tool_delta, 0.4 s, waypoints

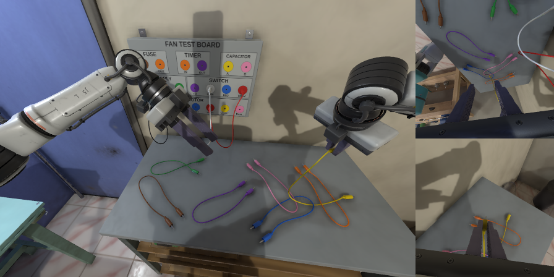R 364 301 316, 44 83 34, 43 14 -89, 11. L 6 280 312, 68 71 -19, 26 0 96, 49. Base. Head 0 40. Camera 503, 0 64 77, 100 0 0

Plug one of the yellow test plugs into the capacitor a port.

R480443373546491483489 L500500500 B500500500
